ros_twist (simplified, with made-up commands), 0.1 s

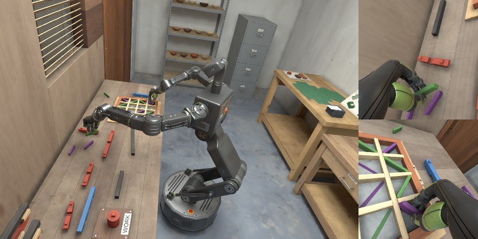R 541 -81 42, 4 13 -99, 96 -27 0, 6, tips 15 36 124, 24 57 126, 7 58 125, -10 40 63, -21 39 57. L 555 538 93, 5 20 -98, -97 23 0, 6, tips 14 -35 125, 25 -55 126, 6 -58 125, -10 -43 57, -22 -41 52. Base. Camera -332 1327 984, 33 -77 -54, -87 -48 14

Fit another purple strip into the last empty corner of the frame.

right_twist: {linear: {x: 0.003, y: 0.005, z: 0.014}, angular: {x: -0.23, y: 0.07, z: 0.00}}
right_gripper: {position: 0.000}
right_thumb: {thumb_x: 0.000, thumb_y: 0.000, thumb_z: 0.000}
right_index: {index_x: 0.000, index_y: 0.000, index_z: 0.000}
right_middle: {middle_x: 0.000, middle_y: 0.000, middle_z: 0.000}
right_ring: {ring_x: 0.000, ring_y: 0.000, ring_z: 0.000}
right_little: {little_x: 0.008, little_y: 0.011, little_z: -0.012}
left_twist: {linear: {x: 0.000, y: 0.000, z: 0.000}, angular: {x: 0.00, y: 0.00, z: 0.00}}
left_gripper: {position: 0.000}
left_thumb: {thumb_x: 0.000, thumb_y: 0.000, thumb_z: 0.000}
left_index: {index_x: 0.000, index_y: 0.000, index_z: 0.000}
left_middle: {middle_x: 0.000, middle_y: 0.000, middle_z: 0.000}
left_ring: {ring_x: 0.000, ring_y: 0.000, ring_z: 0.000}
left_little: {little_x: 0.000, little_y: 0.000, little_z: 0.000}
cmd_vel: {linear: {x: 0.000, y: 0.000}, angular: {z: 0.00}}
